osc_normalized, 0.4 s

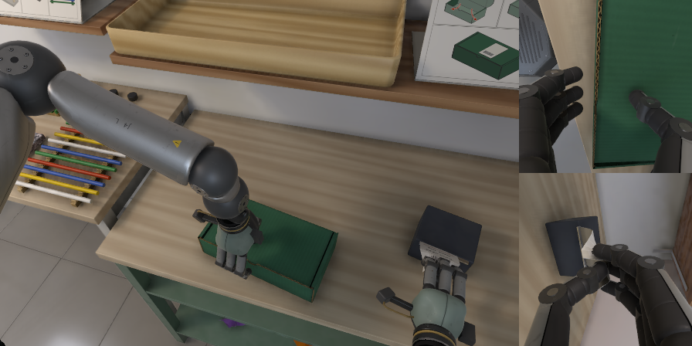R 579 -304 142, 97 4 -24, 24 -3 97, 0, tips 0 -6 143, 23 -3 143, 0 7 147, -23 -1 143. L 476 61 83, 10 -1 -99, 99 0 10, 52, tips 0 36 144, 23 -33 147, 0 -33 147, -23 -34 147. Base. Camera 179 -173 763, 57 35 -75, 46 -88 -6

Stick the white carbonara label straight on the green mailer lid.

[-0.148, 0.516, 0.081, 0.002, 0.000, 0.042, 1.00, 0.000, 0.000, 0.000, 0.000, 0.000, 0.000, 0.000, 0.000, 0.000, 0.000, 0.000, 0.000, 0.021, 0.004, 0.109, -0.026, -0.002, 0.001, 0.40, 0.000, -0.041, 0.004, 0.000, 0.056, 0.000, 0.000, 0.056, 0.000, 0.000, 0.054, -0.003, 0.000, 0.000, 0.000]
